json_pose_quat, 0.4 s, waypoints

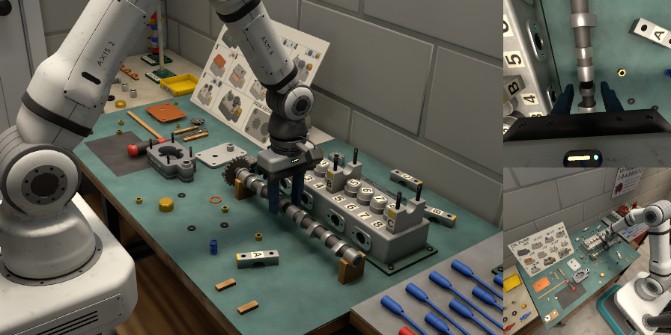R 512 -39 55, 0 -1 -100, -100 -1 0, 46. Base. Camera -135 -857 709, 50 72 -48, 83 -56 1
{"arm": {"position": [0.512, -0.039, 0.055], "rotation": [0.003, 0.711, -0.704, 0.001], "gripper": 0.046}, "base": [0.000, 0.000, 0.000]}

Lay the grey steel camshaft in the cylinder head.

{"arm": {"position": [0.512, -0.038, 0.044]}}
